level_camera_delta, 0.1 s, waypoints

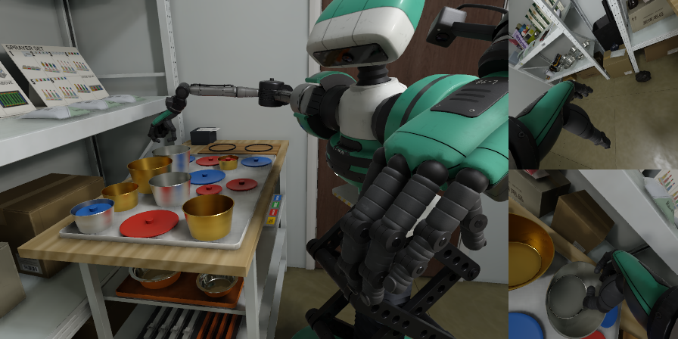R -367 289 1210, 4 100 1, -99 4 15, 17, tips 17 25 106, 17 70 108, 6 44 74, -10 40 66, -21 39 60. L 121 145 214, 0 100 0, 96 0 29, 96, tips 15 12 123, 21 -106 124, 4 -106 125, -13 -107 122, -28 -104 102. Base. Camera 414, -1 32 95, 100 4 0

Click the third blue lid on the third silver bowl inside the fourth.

R510510550500498499499t500501500i500500500m500500500r500500499l500500500 L500500500 B500500500
